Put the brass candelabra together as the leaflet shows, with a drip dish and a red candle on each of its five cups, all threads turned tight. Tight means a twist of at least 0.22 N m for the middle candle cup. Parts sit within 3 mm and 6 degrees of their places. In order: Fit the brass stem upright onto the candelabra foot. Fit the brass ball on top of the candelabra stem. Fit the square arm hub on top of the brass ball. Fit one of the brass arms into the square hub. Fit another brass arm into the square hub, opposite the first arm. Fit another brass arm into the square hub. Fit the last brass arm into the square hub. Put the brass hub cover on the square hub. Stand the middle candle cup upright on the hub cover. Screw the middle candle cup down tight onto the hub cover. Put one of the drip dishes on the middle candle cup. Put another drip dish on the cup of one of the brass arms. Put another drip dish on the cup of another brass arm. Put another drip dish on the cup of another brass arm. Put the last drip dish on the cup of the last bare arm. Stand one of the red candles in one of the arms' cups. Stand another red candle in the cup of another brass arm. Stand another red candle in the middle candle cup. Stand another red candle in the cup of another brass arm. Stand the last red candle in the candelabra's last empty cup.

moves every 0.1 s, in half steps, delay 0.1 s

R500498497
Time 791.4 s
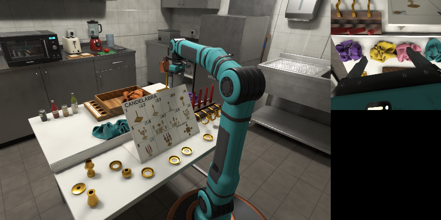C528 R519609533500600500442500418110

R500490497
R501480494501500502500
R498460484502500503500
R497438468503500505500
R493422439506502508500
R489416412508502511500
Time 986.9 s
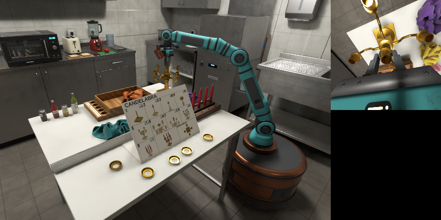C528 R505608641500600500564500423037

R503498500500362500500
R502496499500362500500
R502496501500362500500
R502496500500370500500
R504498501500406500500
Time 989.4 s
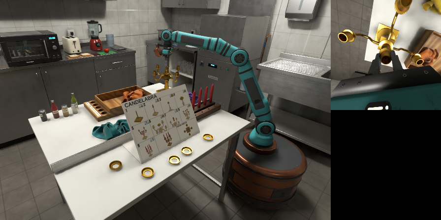C528 R505608641500600500460500408028

R501496502500638500500
R501496502500640500500
R502496501500640500500
R501498503500640500500
R501498502500638500500
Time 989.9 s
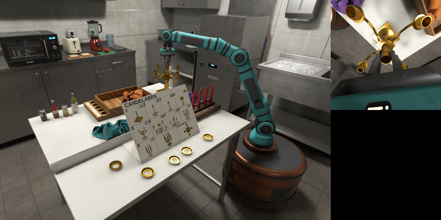C528 R505608640500600500401500487028

R502498502500638500500
R503498504500632500500
R503496503500594500500
R504496502500550500500
hold
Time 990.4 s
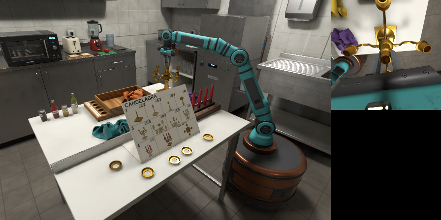C528 R505608640500600500427500568028

hold
hold
hold
R503496503500500500510
hold
hold
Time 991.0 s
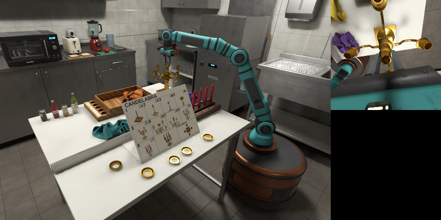C528 R505608641500600500430500571038

R503498500
R503498500500474500500
R503498500500432500500
R503496500500392500500
R503496500500372500500
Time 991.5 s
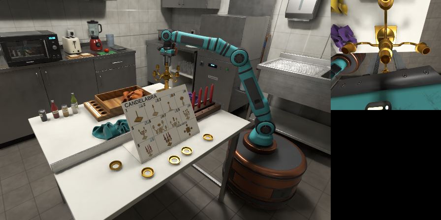C528 R505608641500600500416500554038

R504496500501364502500
R504498499501362502500
R504496500500362502500
R502498500500362500500
R502498501500362500500
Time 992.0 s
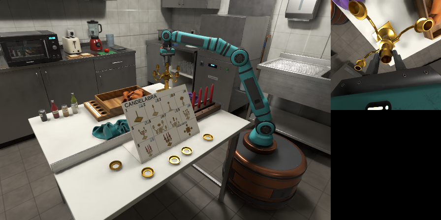C528 R505608641500600500409500459038

R502498501500362500500
R504496501500362500500
R503496500498362501500
R504496500498362501500
R504496501500362500500
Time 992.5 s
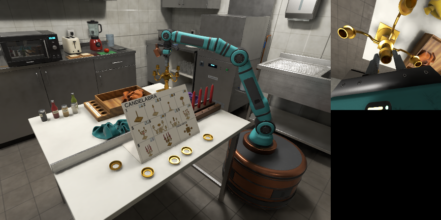C528 R505608641500600500487500401038

R504496500500362500500
R502496500500362500500
R502498501500362500500
R502498501500362500500
R503498500500362500500
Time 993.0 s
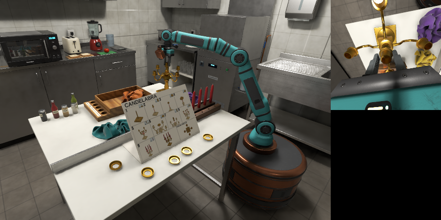C528 R505608641500600500578500437038

R503496501500362500500
R504496500500362500500
R504496501500362500500
R504498500500362500500
R502498500500362500500
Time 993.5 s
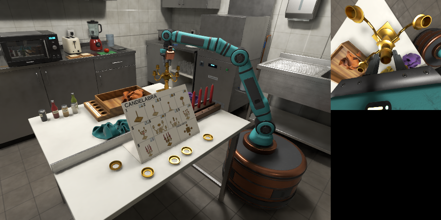C528 R505608641500600500594500533038

R502498501500378500500
R503496500500420500500
R503496500500462500463
hold
hold
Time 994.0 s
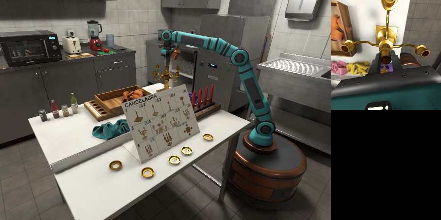C528 R505608641499600500555500584027

hold
R503498501500518500500
R503498501500558500500
R503498501500600500500
R503498500499626498500
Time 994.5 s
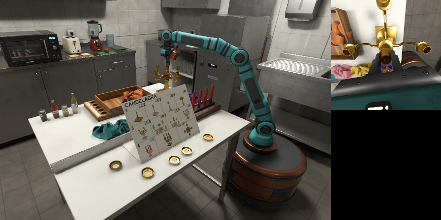C528 R505608641499600500569500572027

R504498501498636499500
R503498502500638500500
R504498501500638500500
R502498500500638500500
R502498500500638500500
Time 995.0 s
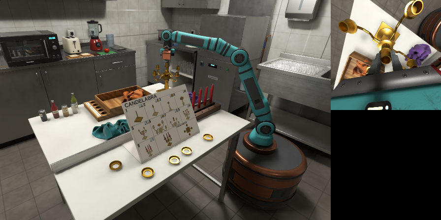C528 R505608641500600500598500482027

R502498501500638500500
R503498501500638500500
R503498500500638500500
R502498501500640500500
R502498501500640500500
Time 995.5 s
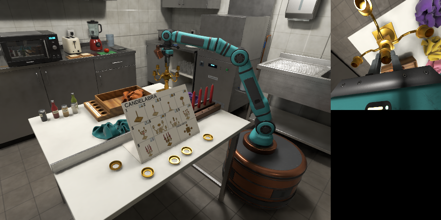C528 R505608641500600500536500407027

R502498501500638500500
R502498502500638500500
R502498502500638500500
R503498501500638500500
R501498502500638500500
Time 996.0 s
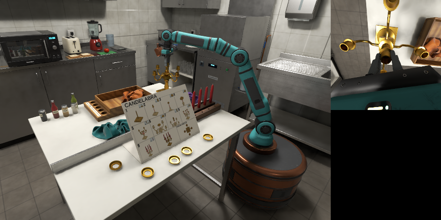C528 R505608641500600500439500420027

R501498501500640500500
R502498501500640500500
R501498503500640500500
R502498502500622500500
R502498502500580500500
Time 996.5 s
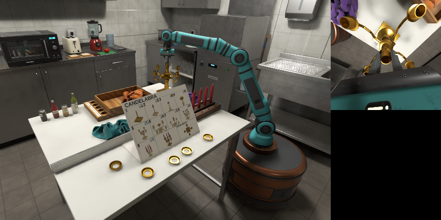C528 R505608640500600500401500510027

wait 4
R503496501
hold
hold
hold
R503496501500500500510
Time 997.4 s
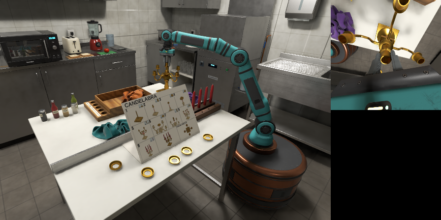C528 R505608640500600500406500535027

hold
hold
R504498500500472500500
R504498500501430502500
R503498501501390502500
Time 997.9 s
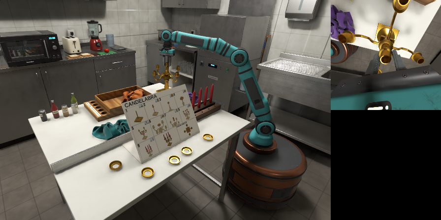C528 R505608641500600500405500532037

R502496502500370500500
R502496502500362500500
R504498501500360500500
R504496500499360502500
R504496500499360502500
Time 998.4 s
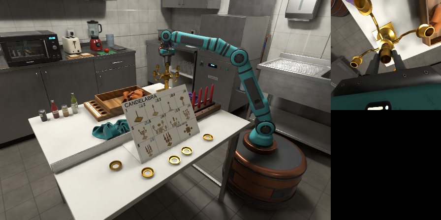C528 R505608641500600500416500446037

R503496500500360500500
R503498501500358500500
R502498499500358500500
R502496502500358500500
R504496500500360502500
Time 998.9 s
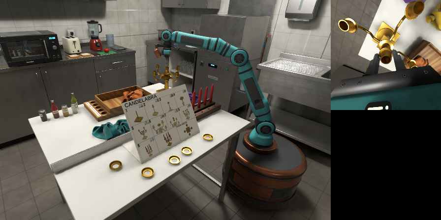C528 R505608641500600500504500400037

R504496501500360502500
R504496500500360500500
R502498501500360500500
R501498502500360500500
R503498501500360500500
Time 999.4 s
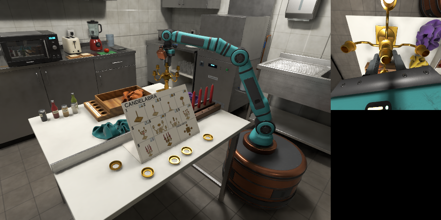C528 R505608641500600500588500452037

R504496501500360500500
R504496500500358500500
R502496500500358500500
R502498501501360498500
R503498499501384498500
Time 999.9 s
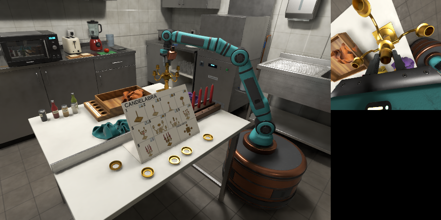C528 R505608641499600500586501551037

R503498500500428500500
R503496500500468500463
hold
hold
hold
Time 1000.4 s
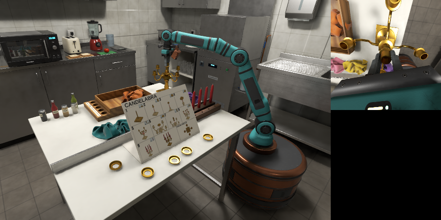C528 R505608641500600500548500588028

R503498501500526500500
R503498501500568500500
R503498501500608500500
R503498500500630500500
R504498501500636500500
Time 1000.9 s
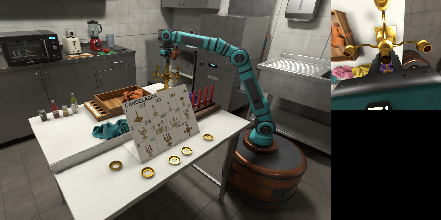C528 R505608641500600500573500568028

R504498500500638500500
R504498501500638500500
R502498500500638500500
R502498500500638500500
R502498501500638500500
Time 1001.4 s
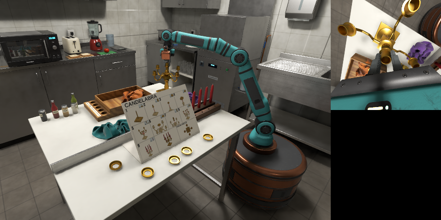C528 R505608641500600500597500475028

R503498501500638500500
R503498500500638500500
R502498501500640500500
R502498501500640500500
R502498501500638500500
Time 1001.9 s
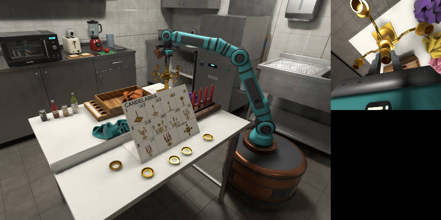C528 R505608641500600500529500404028

R502498502500638500500
R502498502500638500500
R501498502500640500500
R501498502500638500500
R501498501500638500500
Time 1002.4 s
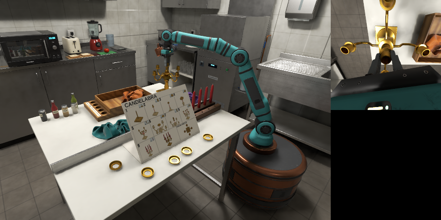C528 R505608640500600500434500425028

R502498501500638500500
R501498503500640500500
R501498502500614500500
R502498502500572500500
hold
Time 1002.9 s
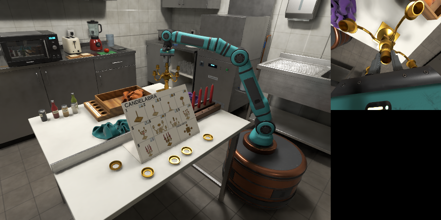C528 R505608640500600500401500514028

hold
hold
hold
R502496501
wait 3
R502496501500500500510
hold
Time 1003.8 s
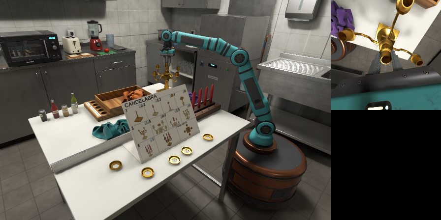C528 R505608640500600500404500528028

hold
R504498499
R504498499500496500500
R504496501500464500500
R502496501500422500500
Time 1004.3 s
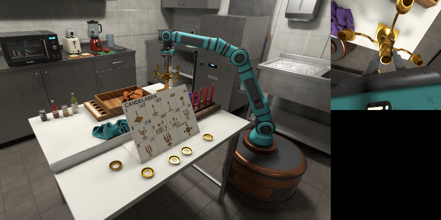C528 R505608641500600500404500528038

R503496503500386500500
R502498502500370502500
R504498500500364502500
R504496499499362502500
R504496500500362500500
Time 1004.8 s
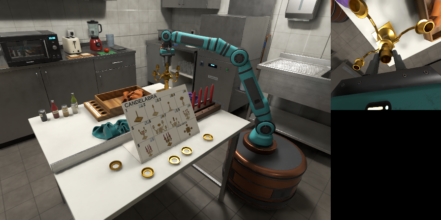C528 R505609641500600500411500455038

R502498501500362500500
R501498502500362500500
R503498501500362500500
R504496501500360500500
R504496500500360500500
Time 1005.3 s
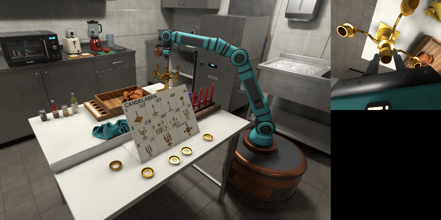C528 R505609641500600500491500400038

R504496500500362500500
R502496501499362502500
R502496501499362502500
R503496500500362500500
R503498500500362500500
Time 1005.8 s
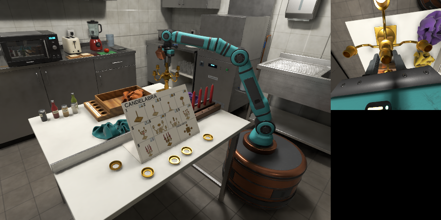C528 R505608641500600500580500441038

R503498501500362500500
R502498501500362500500
R504496500500362500500
R504496501500360498500
R504496500501362498500
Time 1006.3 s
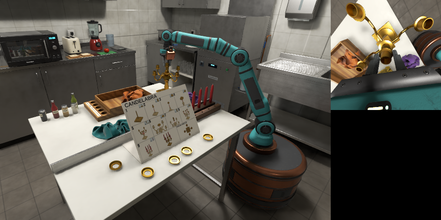C528 R505609641499600500593501537038

R502498501500394500500
R503498500500438500463
hold
hold
hold
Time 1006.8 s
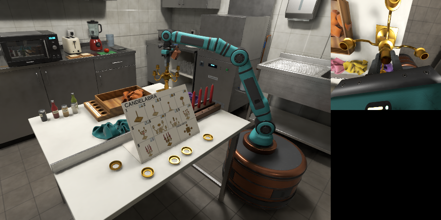C528 R505608641500600500549500587028

R504496500500502500500
R504496500500534500500
R504496500500578500500
R503498501500614500500
R504498502500632500500
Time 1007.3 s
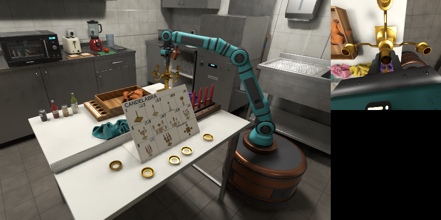C528 R505608641500600500569500573028

R504498501500638500500
R504498500500638500500
R504498501500638500500
R502498500500638500500
R502498500500640500500
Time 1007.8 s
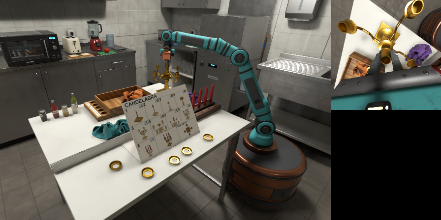C528 R505609641500600500598500481028

R502498499500640500500
R503498501500640500500
R503498500500638500500
R502498501500638500500
R502498501500638500500
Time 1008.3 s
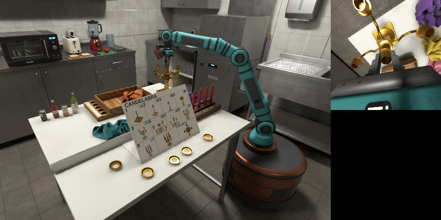C528 R505609641500600500535500406028

R502498501500640500500
R502498502500640500500
R500498502500640500500
R501498502500638500500
R501498502500638500500
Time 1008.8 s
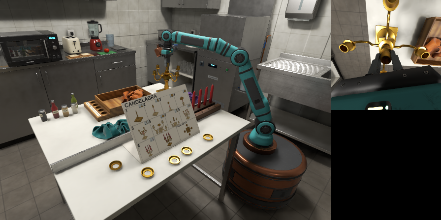C528 R505609640500600500439500421028

R501498501500640500500
R501498503500640500500
R501498503500638500500
R502498502500606500500
R502498502500564500500
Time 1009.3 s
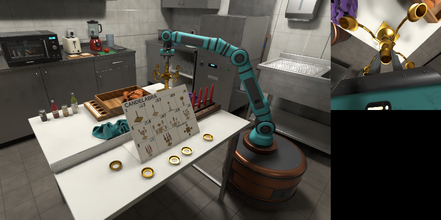C528 R505609641500600500400500510027

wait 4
R502496501500500500500
hold
hold
hold
R502496499500500500519
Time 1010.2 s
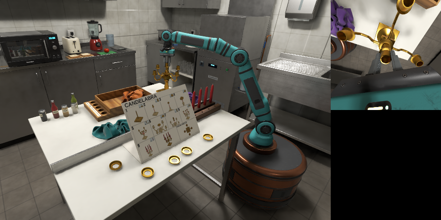C528 R505609641500600500404500528027

hold
hold
R504498501
R504496501
R504484501
R502470499
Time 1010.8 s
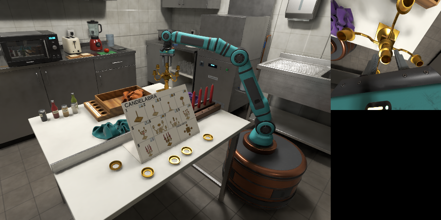C528 R505609641500600500404500528046

R503454495
R504444484
R509444454
R515450421
R519458386
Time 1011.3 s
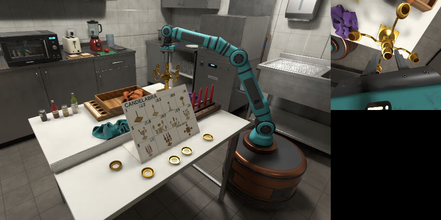C528 R506599636500600500404500528046

R523464364
R524470352500502500500
R524474345
R524478345
R525478345
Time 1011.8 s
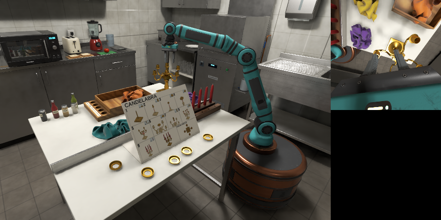C528 R510593607500600500404500529046

R524480344
R526480342498502501532
R524482343
R523484342
R525484344
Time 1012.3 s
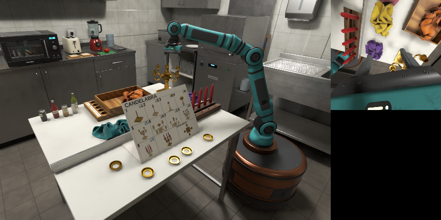C528 R514590574500600500404500530078

R525484344500502500500
R527484343
R524486344
R526490343498502501500
R523494343
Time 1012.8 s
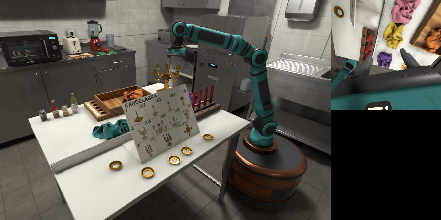C528 R519587540500600501405500530078

R525498343
R524504343
R524510343497502499500
R523518345
R523526347
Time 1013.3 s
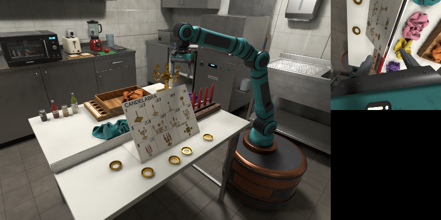C528 R523588507500600501405500532078

R523536349498502501500
R523548351
R523560357
R522576363500502500500
R521586372
